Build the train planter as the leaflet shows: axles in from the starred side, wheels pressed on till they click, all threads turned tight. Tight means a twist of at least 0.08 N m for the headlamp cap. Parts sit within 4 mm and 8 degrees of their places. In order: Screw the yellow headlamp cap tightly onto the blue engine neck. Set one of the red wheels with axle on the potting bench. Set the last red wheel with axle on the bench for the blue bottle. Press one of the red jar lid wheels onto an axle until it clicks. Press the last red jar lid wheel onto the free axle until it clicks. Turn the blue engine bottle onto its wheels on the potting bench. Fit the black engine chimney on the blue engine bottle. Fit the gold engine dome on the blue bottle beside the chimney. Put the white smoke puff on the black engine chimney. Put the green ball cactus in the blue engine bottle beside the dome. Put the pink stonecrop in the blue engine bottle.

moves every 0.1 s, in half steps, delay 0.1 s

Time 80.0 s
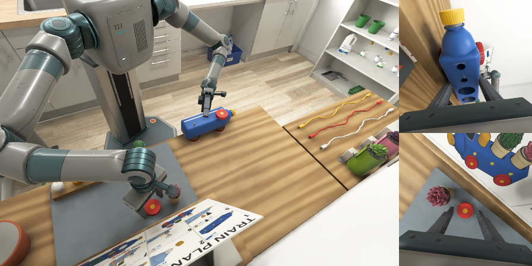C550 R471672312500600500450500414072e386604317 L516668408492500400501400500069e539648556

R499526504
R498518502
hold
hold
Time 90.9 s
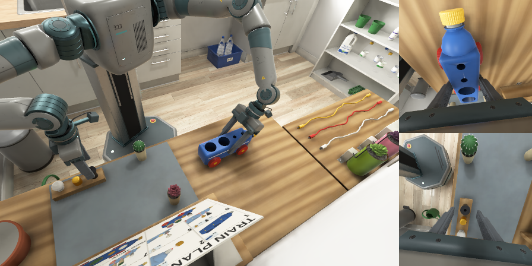C550 R415656337500600500549500413068e329588332 L536667376451583472549500413069e544562460

hold
hold
R500504502 L498500502498500500530
R500516502
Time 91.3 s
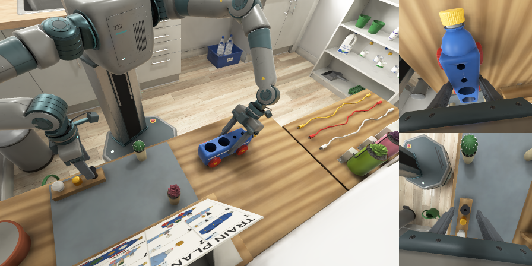C550 R414656337500600500549500413068e329588332 L536668376452583472549500413071e543563460

R499530504
R499540504 L500498502500500500500
R499540504
R498534502
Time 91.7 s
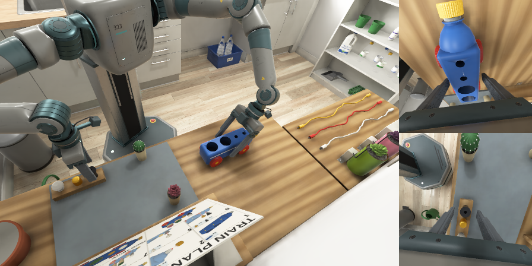C550 R414662337500600500549500413068e330588332 L536668375452583472549500413099e544563460

R498522502
R498514502
hold
R500502502
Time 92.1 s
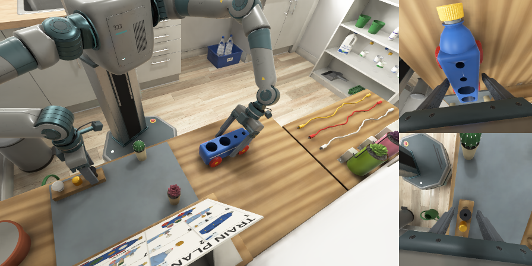C550 R414666337500600500549500413068e330589332 L536668375452583472549500413099e544563460

hold
R500498502
hold
hold
R498498502500500500460
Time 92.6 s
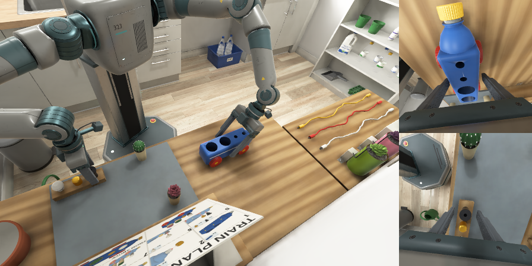C550 R414666337500600500549500413068e330589332 L536668375452583472549500413099e544563460

R500498502500500500460
R500498502500500500460
R500498502500500500490
R498488502500500500490 L503490506
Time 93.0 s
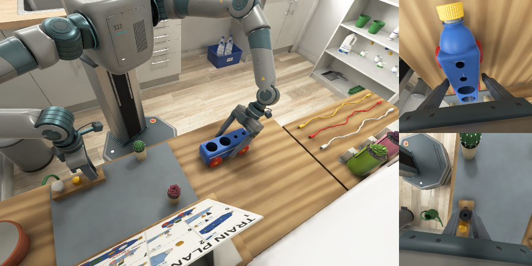C550 R414667337500600501549500413033e330589332 L536668375452583472549500413099e544563460

R498470502500500500490 L512476510
R501444504 L525454518
R505416505 L539430528
R518396509 L553414537
